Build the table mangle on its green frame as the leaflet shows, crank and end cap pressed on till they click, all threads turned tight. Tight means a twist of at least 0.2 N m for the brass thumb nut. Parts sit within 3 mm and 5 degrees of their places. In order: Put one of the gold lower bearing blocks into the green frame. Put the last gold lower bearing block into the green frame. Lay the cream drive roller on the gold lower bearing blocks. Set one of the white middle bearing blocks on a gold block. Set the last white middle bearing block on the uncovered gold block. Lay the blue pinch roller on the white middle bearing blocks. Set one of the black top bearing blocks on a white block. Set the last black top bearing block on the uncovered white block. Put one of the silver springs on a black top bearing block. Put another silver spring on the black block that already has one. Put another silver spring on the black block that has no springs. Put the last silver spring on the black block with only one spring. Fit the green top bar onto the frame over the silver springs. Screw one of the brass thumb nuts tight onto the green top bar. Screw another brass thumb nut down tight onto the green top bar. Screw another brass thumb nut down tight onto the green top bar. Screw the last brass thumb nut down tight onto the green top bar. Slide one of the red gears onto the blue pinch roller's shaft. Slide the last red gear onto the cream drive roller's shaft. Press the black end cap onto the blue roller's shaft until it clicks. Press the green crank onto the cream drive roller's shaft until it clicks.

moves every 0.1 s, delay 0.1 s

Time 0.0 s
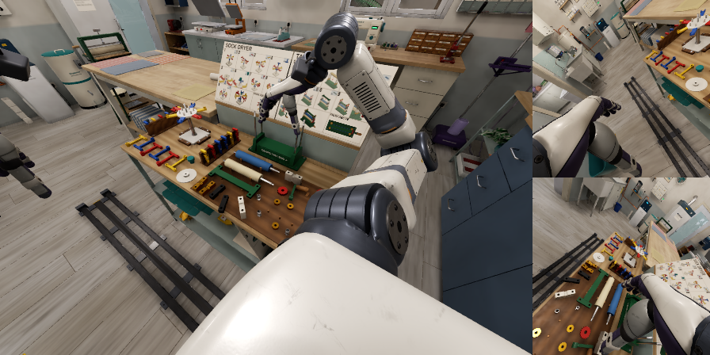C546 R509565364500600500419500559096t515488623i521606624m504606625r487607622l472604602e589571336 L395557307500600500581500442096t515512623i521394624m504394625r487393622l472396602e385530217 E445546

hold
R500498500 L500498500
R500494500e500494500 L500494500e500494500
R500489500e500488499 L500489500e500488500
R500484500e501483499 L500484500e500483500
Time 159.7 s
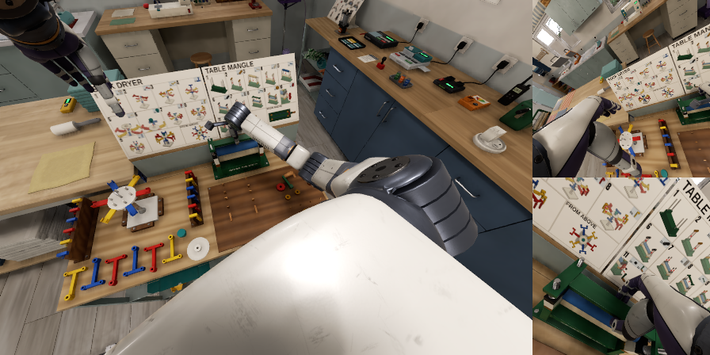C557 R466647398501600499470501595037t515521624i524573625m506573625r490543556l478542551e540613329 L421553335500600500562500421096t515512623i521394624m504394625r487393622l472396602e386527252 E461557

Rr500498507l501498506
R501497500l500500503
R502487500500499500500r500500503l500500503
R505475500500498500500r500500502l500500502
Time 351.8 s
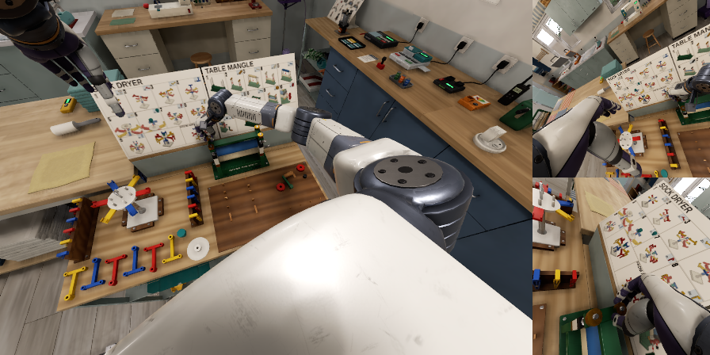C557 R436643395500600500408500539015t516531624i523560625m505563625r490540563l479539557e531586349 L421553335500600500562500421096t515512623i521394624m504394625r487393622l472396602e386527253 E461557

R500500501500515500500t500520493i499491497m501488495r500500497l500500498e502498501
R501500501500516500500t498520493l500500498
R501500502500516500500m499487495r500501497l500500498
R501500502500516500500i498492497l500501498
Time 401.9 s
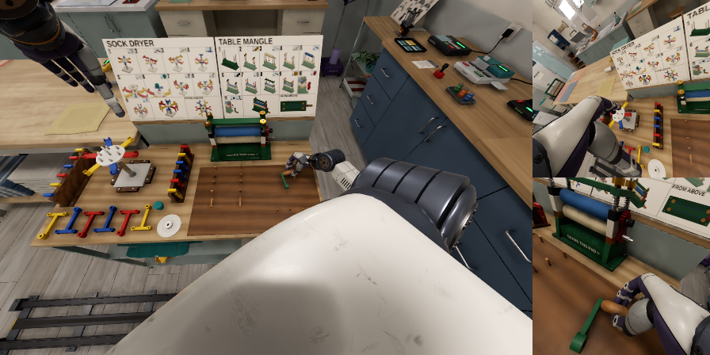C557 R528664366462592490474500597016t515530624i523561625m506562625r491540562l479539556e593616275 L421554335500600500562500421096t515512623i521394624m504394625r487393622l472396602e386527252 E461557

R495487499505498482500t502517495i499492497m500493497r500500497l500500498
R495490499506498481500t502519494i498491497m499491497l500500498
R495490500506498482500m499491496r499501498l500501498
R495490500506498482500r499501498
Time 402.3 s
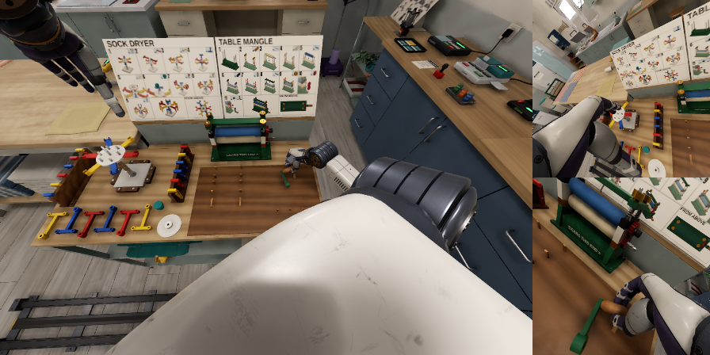C557 R527659366486599496472500596016t515530624i524560625m506562625r491540559l479540553e591617279 L421554335500600500562500421096t515512623i521394624m504394625r487393622l472396602e386527252 E461557

R496492499506498482500i499491497l500501499
R496494499506497481500
R495496499506497482500m500492497r500501499l500501499
R495497499506498482500t501517494i499492497m500493497
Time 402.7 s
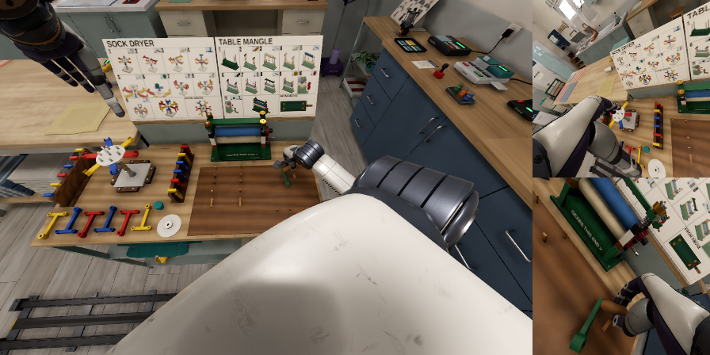C557 R526655366516598506468500595016t515530624i524561625m506561625r490541557l478541552e587619286 L421553335500600500562500421096t515512623i521394624m504394625r487393622l472396602e386527252 E461557

R495498499506498482500t501515496i499493498m500494498r500502499
R495499498507498482500t501514496
R496500498507498482500t501516495m500493497
R496500498506498482500t501513496i499494498m500494498
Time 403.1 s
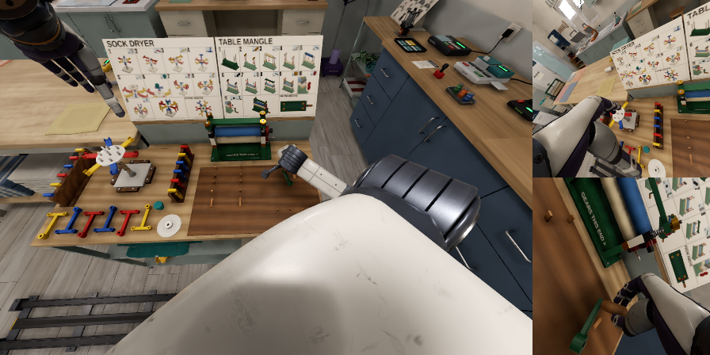C557 R525654366538591514466500594016t515530624i524561625m506562625r490542556l478542551e583621289 L421554335500600500562500421096t515512623i521394624m504394625r487393622l472396602e386527252 E461557

R496501499506498482500t501515495i499493497m500493497
R496502499506498484500t501517495i499492497
R496504499506497484500t500513496i499494498m500494497
R496504499506497485500
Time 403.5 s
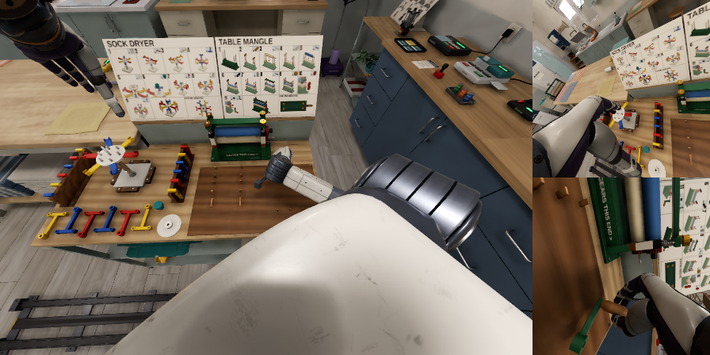C557 R524654365561575524463500593016t515530624i524561625m506562625r490543556l478542551e577623293 L421554335500600500562500421096t515512623i521394624m504394625r487393622l472396602e386527252 E461557

R497505499505498485500
R498506499505498485500
R497507499505498485500t501513496
R497506499505498486500
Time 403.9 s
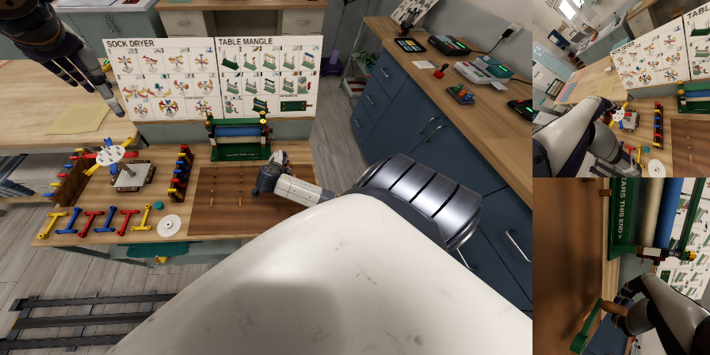C557 R524656365575557532459502591016t515530624i524561625m507562625r490543556l478542551e572625295 L421554335500600500562500421096t515512623i521394624m504394625r487393622l472396602e386527252 E461557

R498505499505498488500t501514496i499493498
R499504499504499491500t501513496
hold
R499500500500500499500m499494498
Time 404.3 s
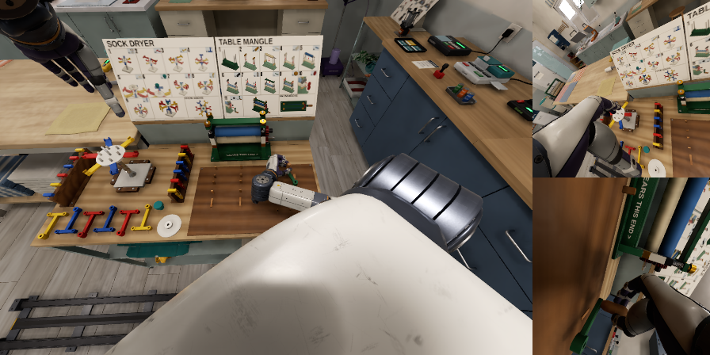C557 R523657365582543537458503591016t515530624i524561625m507562625r490543556l478542551e570625296 L421554335500600500562500421096t515512623i521394624m504394625r487393622l472396602e386527252 E461557

hold
R500500500
hold
R500502500500499502500
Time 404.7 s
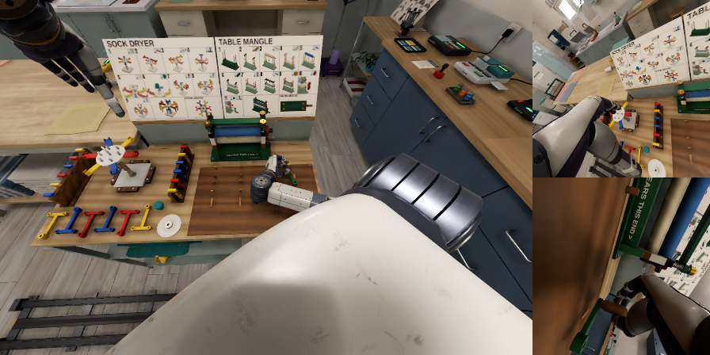C557 R523657365583542536458503591016t515530624i524561625m506562625r490543556l478542551e570626296 L421554335500600500562500421096t515512623i521394624m504394625r487393622l472396602e386527252 E461557

R500503500500498504500
R500504500499497505500
R500504500499498505500
R500505500499499504500
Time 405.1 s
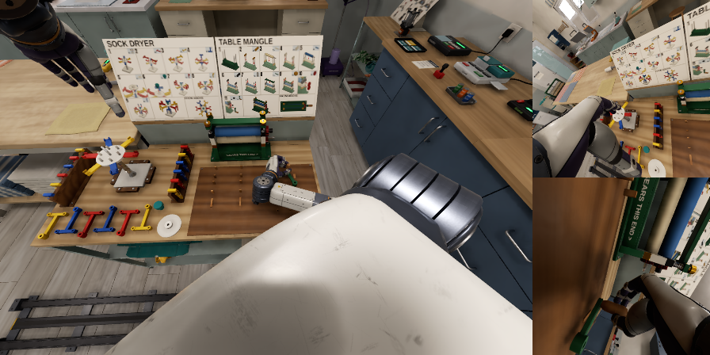C557 R523658365580546538456502590016t515530624i524561625m506562625r490543556l478542551e572625295 L421554335500600500562500421096t515512623i521394624m504394625r487393622l472396602e386527252 E461557

R500506500500499502500
R500505500
hold
hold
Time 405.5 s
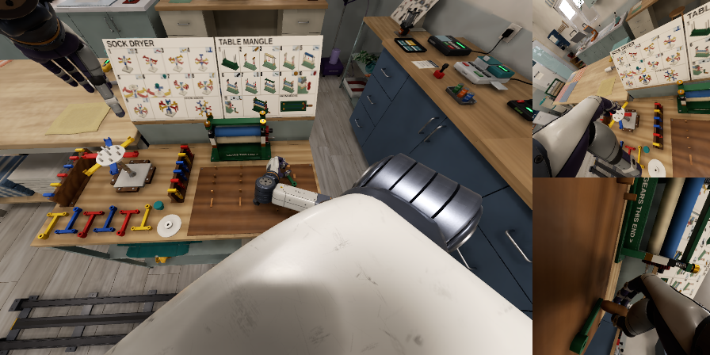C557 R523661365578549539455500589016t515530624i524561625m506562625r490543556l478542551e573625295 L421554335500600500562500421096t515512623i521394624m504394625r487393622l472396602e386527252 E461557

hold
Rt500507498i499497499m500497499
Rt499500500i500499500m500499500
Rt500498500i500502500m500502500
Rt500496500i500504500m500504500
Rt500492500i500511500m500510500r500499502l500499501
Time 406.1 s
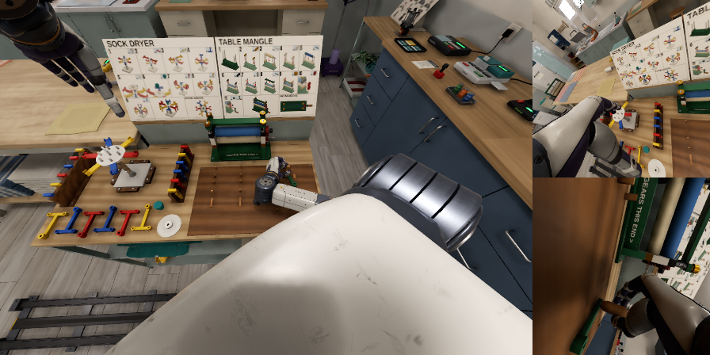C557 R523661365578549539455500589020t514528624i524562625m506563625r490543556l478542551e573625295 L421554335500600500562500421096t515512623i521394624m504394625r487393622l472396602e386527252 E461557

Rr500497503l501497503
Rt501496500m500506500r500498506l500498505
Ri500502500r500499504
Rr500500503l500500502
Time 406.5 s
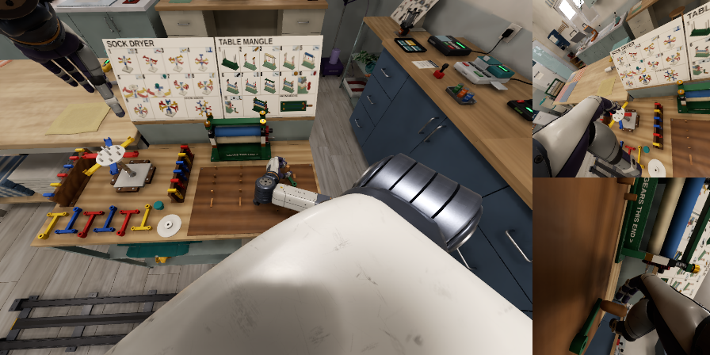C557 R523661365578549539455500589036t515521624i524572626m506572625r490540560l478539555e573625295 L421554335500600500562500421096t515512623i521394624m504394625r487393622l472396602e386527252 E461557

Rr500500502l501500502
R497494498r500500502
R492483496r500500502e497500505
R491477493498497501500r500500502l500500502
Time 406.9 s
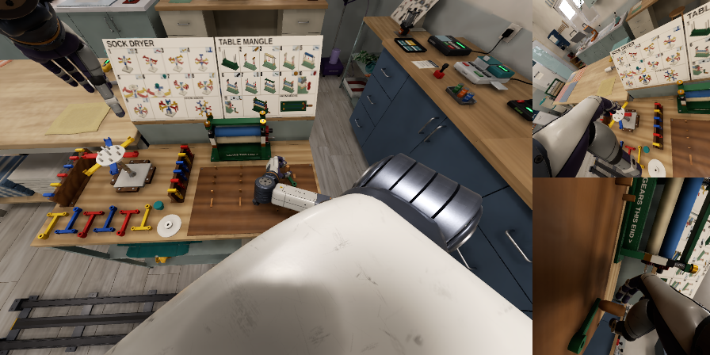C557 R522659365578549539454500589036t515521624i524572626m506572625r490540563l479539557e572625295 L421554335500600500562500421096t515512623i521394624m504394625r487393622l472396602e386527252 E461557

R493481492494492502500r500500502
R498488491490488502500r500500502l500500502
R501494491488486503500
R503498492488486503500
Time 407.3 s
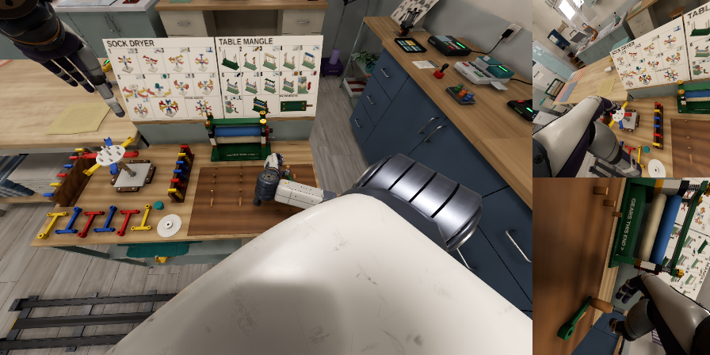C557 R519652362571556544443508582036t515521624i524572626m506572625r490540566l478539559e577622296 L421554335500600500562500421096t515512623i521394624m504394625r487393622l472396602e386527252 E461557

R504500493488486503500
R503500493488485503500
R503500492488485504500
R503500492488485504500
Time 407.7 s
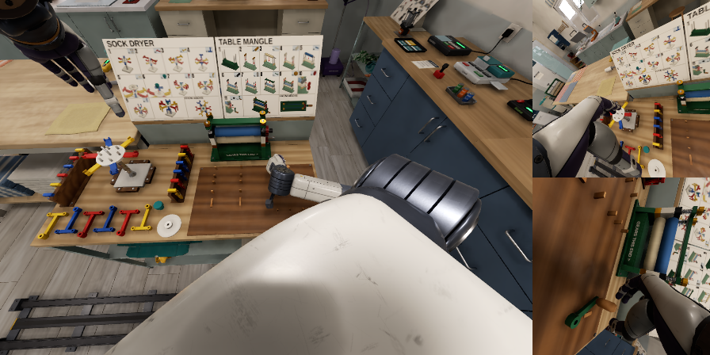C557 R520652358556568547425518563036t515521624i524572626m506572625r490540566l479539559e591612299 L421554335500600500562500421096t515512623i521394624m504394625r487393622l472396602e386527252 E461557

R504500493488485504500
R504500494488485503500
R505500495488485503500
R505501496488486503500
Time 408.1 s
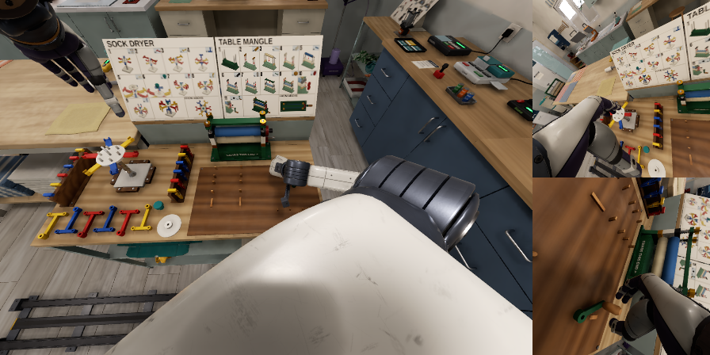C557 R521653355544577546413523544036t515521624i524572626m506572625r490540566l479539559e599603303 L421553335500600500562500421096t515512623i521394624m504394625r487393622l472396602e386527252 E461557

R506501496488486503500
R507502497487485504500
R507502498487485504500
R507503499488485503500
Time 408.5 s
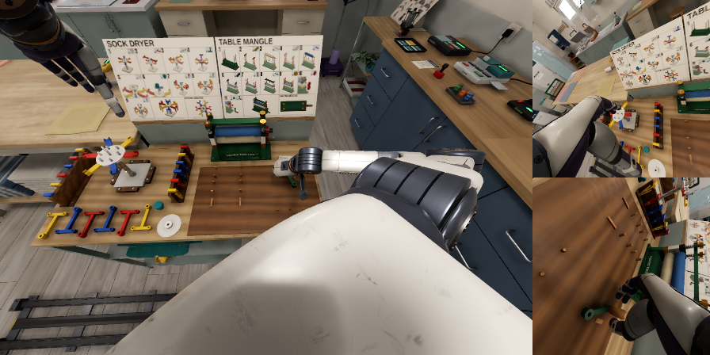C557 R523654353529588538404524516036t515521624i524572626m506572625r490540566l479539559e608580313 L421553335500600500562500421096t515512623i521394624m504394625r487393622l472396602e386527252 E461557

R508503499488485503500
R508503499487485503500
R508503499487486503500
R509503500488486503500
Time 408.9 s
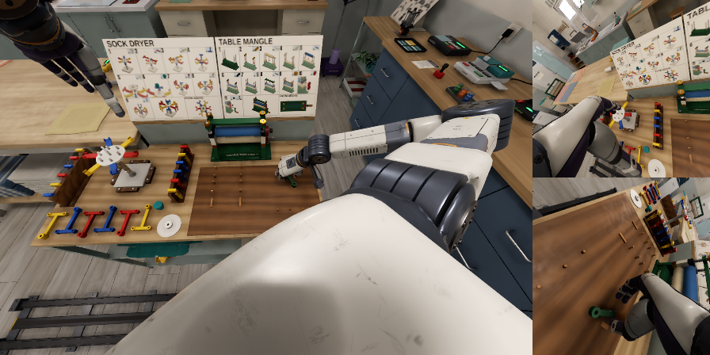C557 R526655352517595527403520491036t515521624i524572626m506572625r490540566l479539559e607560324 L421554335500600500562500421096t515512623i521394624m504394625r487393622l472396602e386527252 E461557

R509503500488486503500
R508503500488486504500
R507503499488486504500
R506503499488485503500
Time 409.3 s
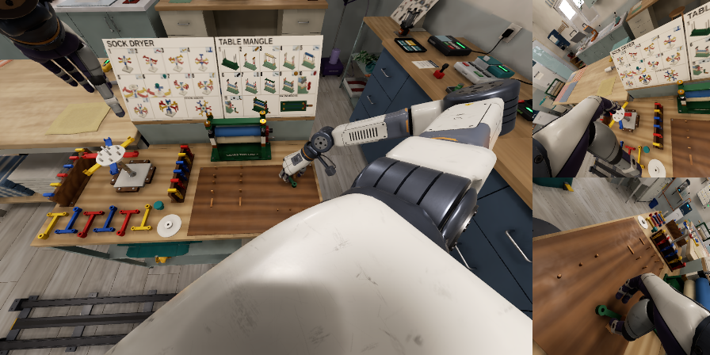C557 R529656352509598516405513471036t515521624i524572626m506572625r490540566l479539559e606557326 L421553335500600500562500421096t515512623i521394624m504394625r487393622l472396602e386527252 E461557

R506503498488485503500
R506502499489487503500
R504502499491490503500
R502502499494493502500
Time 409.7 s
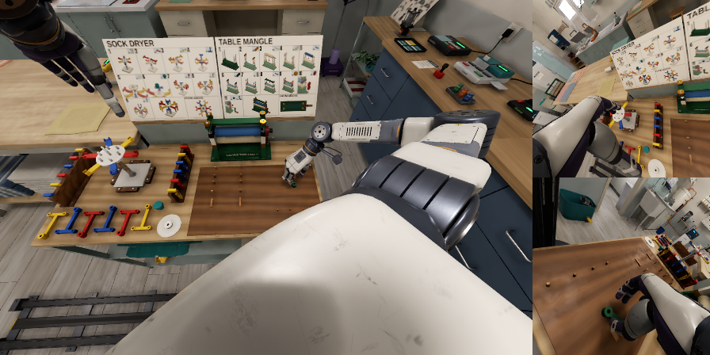C557 R531657351503600501412503452036t515521624i524572626m506572625r490540566l479539559e606569322 L421553335500600500562500421096t515512623i521394624m504394625r487393622l472396602e386527252 E461557

R501501499497496500500
R501500500
hold
hold
R500511501t500502500i499498500m500499500
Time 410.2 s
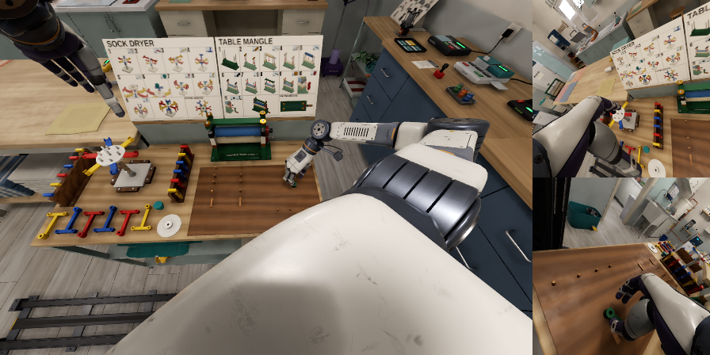C557 R531658351502600497415500447036t515521624i524572626m506572625r490540566l479539559e605574322 L421553335500600500562500421096t515512623i521394624m504394625r487393622l472396602e386527252 E461557

R500522501t500507499i499496499m500496499r500500499l500500499
R500526500t500504500i500498500m500498500r499500500l501500500
R500522500t500499500i501500500r500500501
R500513500r500500501l500500501
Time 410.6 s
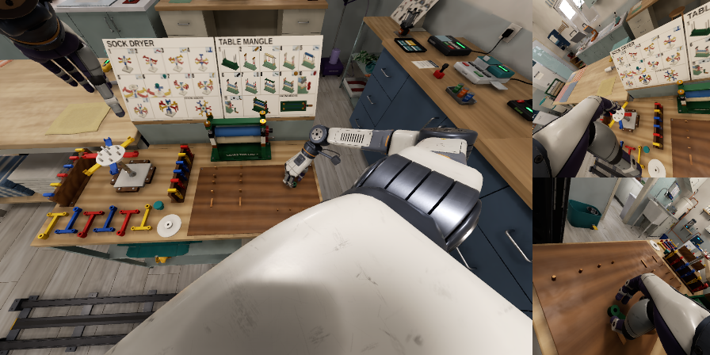C557 R531666351502600497415500447029t515526624i524569625m506570625r490540566l479539559e602582320 L421553335500600500562500421096t515512623i521394624m504394625r487393622l472396602e386527252 E461557

R500505500i500501500m500501500
hold
hold
Rt500504500i500495500m500495500
hold
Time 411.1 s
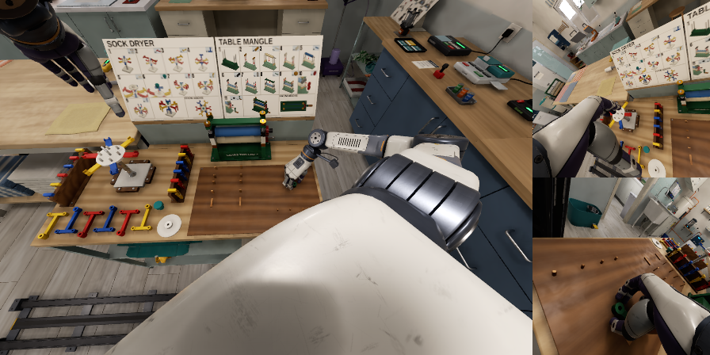C557 R531668351502600497415500447033t515523624i524571625m506571625r490540566l478539560e602583320 L421553335500600500562500421096t515512623i521394624m504394625r487393622l472396602e386527252 E461557

Rt500504500i500495500
Rt500503500i500495500m500495500
Rt500503500i500495500m500495500
Rt500503500i500495500m500495500
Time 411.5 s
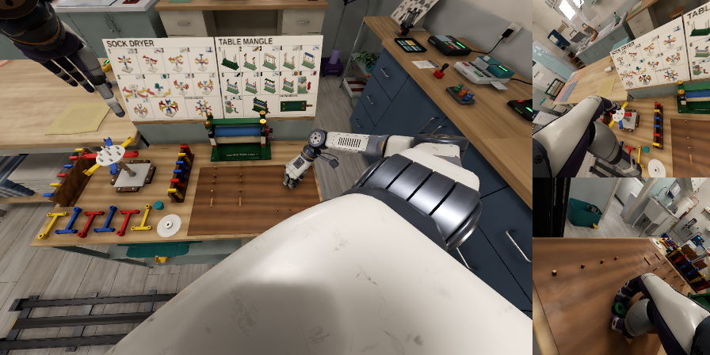C557 R532668351502600497415500447023t515527624i524565625m506565625r490540566l478539560e602583320 L421553335500600500562500421096t515512623i521394624m504394625r487393622l472396602e386527252 E461557

Rt500503500i500495500m500495500
Rt500504500i500495500m500495500
Rt499500500i500499500m500499500
Rt500508498i499497498m500497498r500500499l501500499
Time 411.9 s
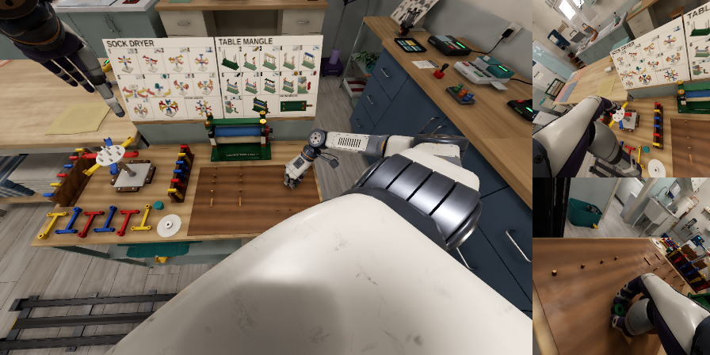C557 R532668351502600497415500447016t515529624i524560626m506560626r490540566l478539560e602583320 L421553335500600500562500421096t515512623i521394624m504394625r487393622l472396602e386527252 E461557

Rt501516495i498493497m500494496r500500497l501500497
Rt502521493i498491496m500492495
R499498500t502519494i498491497m500492496r500500497
R499487500i498490497m499491497r500500497l501500497
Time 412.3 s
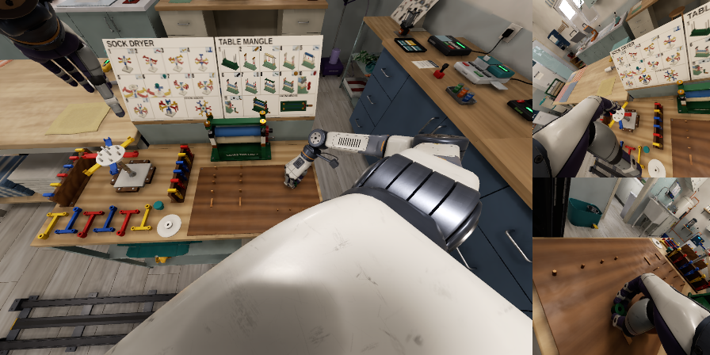C557 R531668351502600497415500448014t515531624i524559625m506559624r490540563l479539557e602583319 L421554335500600500562500421096t515512623i521394624m504394625r487393622l472396602e386527252 E461557

R500476501500501500500
R500474505497507501500m499491496r500500497
R499477509494512501500r500500497l500500498
R499485511492516501500
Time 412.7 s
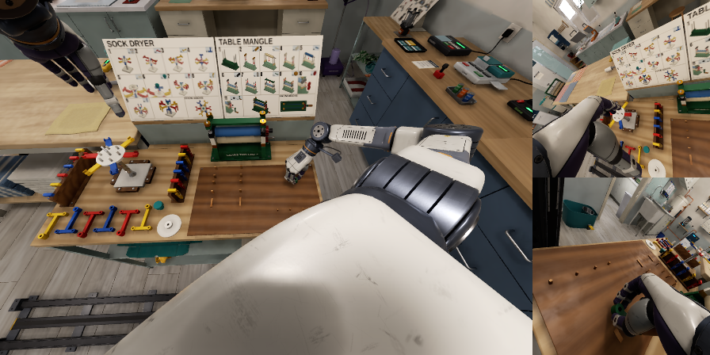C557 R531658353501600493411497455013t515531624i524559625m505559625r490540560l479539554e604576321 L421553336500600500562500421096t515512623i521394624m504394625r487393622l472396602e386527253 E461557

R499492512491517500500
R498496513491517500500t502519494r500501498l500501498
R498496513491517501500
R499496512492517501500
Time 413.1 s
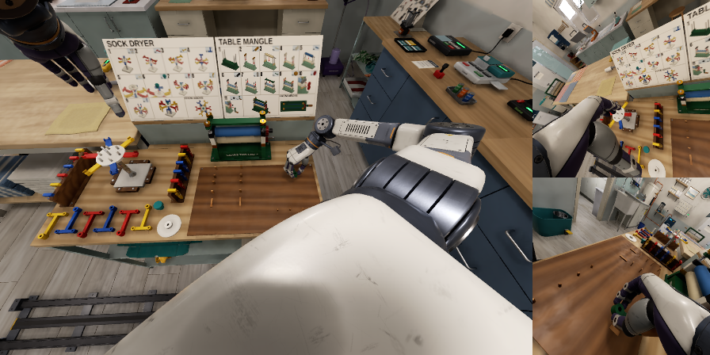C557 R530656357497598481403493477013t515531624i524559625m505559625r490540558l479540552e604576321 L421554335500600500562500421096t515512623i521394624m504394625r487393622l472396602e386527252 E461557

R499496512492517500500r500501499l500501499
R499496512492517500500
R499495512492517501500
R499496512492517501500r499501499l500501499e500497502
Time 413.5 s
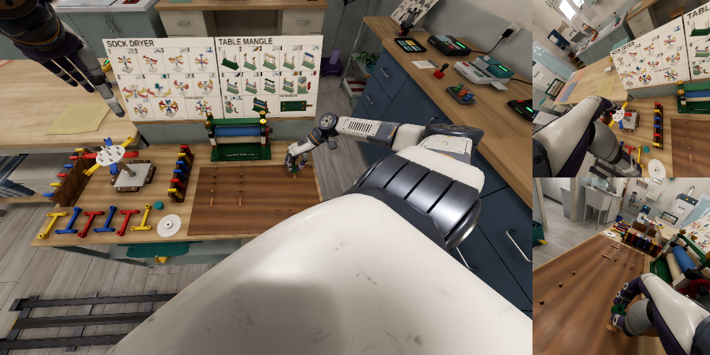C557 R530654362489595470401491506013t515531624i524559625m505559625r490541557l478541551e604577320 L421553335500600500562500421096t515512623i521394624m504394625r487393622l472396602e386527252 E461557

R499496512492517501500
R500495512492517500500
R500496512491517500500
R499496512492517500500
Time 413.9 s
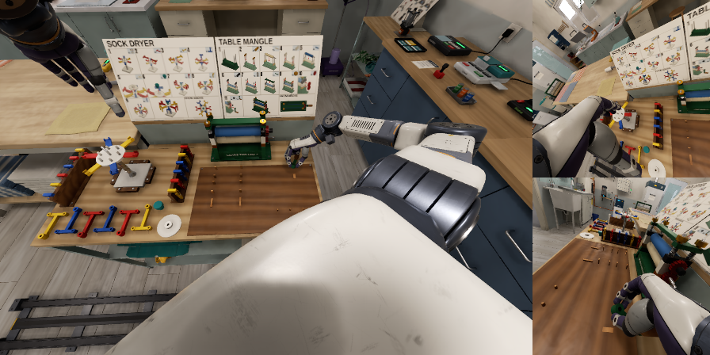C557 R529652366481591463404492528013t515531624i524559625m505559625r490542556l478542551e604576321 L421554335500600500562500421096t515512623i521394624m504394625r487393622l472396602e386527252 E461557

R499496512492517501500
R500496512492518501500
R500496513492517502500
R499497513492516505500
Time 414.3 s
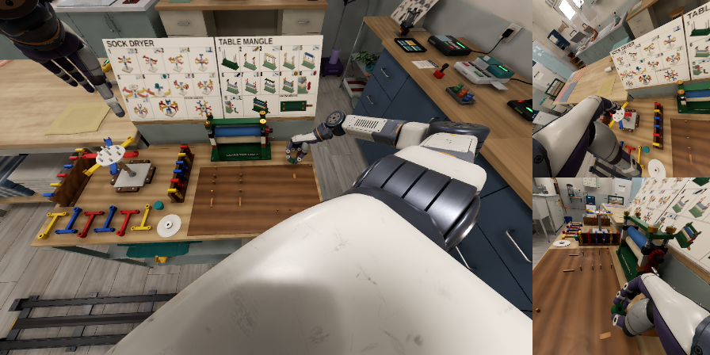C557 R529650371470585458415495552013t515531624i524559625m505559625r490542556l478542550e605576320 L421554335500600500562500421096t515512623i521394624m504394625r487393622l472396602e386527252 E461557

R499498514492516507500
R499499515492515509500
R499500516493514511500
R499501515494512513500
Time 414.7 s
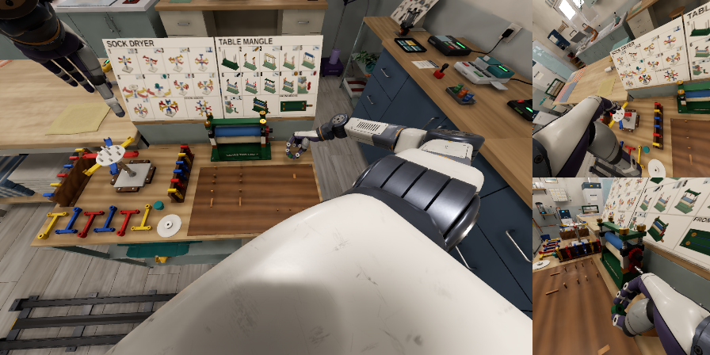C557 R528649378451576457429494570013t515531624i524559625m505559625r490542556l478542550e605579318 L421554335500600500562500421096t515512623i521394624m504394625r487393622l472396602e386527252 E461557

R499502515495511514500e489533488
R498502515495511515500
R498502515495511515500e484533489
R498502516495511515500e481533489
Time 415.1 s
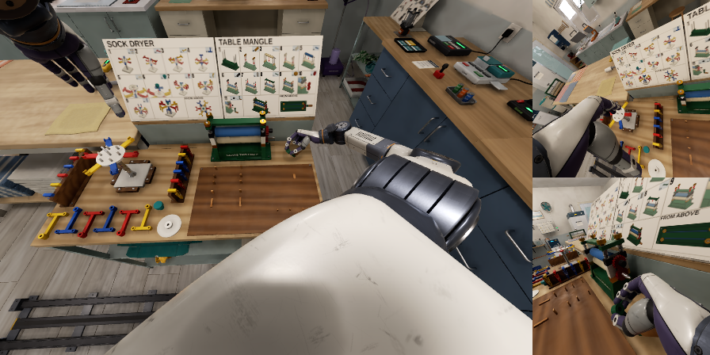C557 R527649384429560462444486582013t515531624i524559625m505559625r490542556l478542550e600592314 L421554335500600500562500421096t515512623i521394624m504394625r487393622l472396602e386527252 E461557

R498502515495512514500e479533489
R498502515495512514500e477530490
R498502514495511514500e477525493
R498503515495511515500e475525494
